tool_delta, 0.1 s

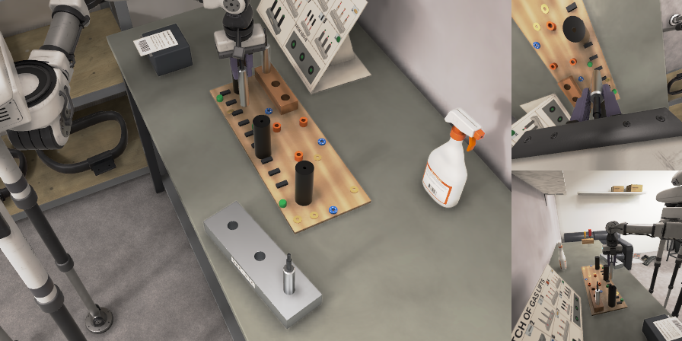R -77 1009 1121, 0 100 1, -97 0 -24, 23. Base. Camera 1209, -3 78 63, 100 4 0

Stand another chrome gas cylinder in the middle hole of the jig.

R552525496499501500477 B500500500
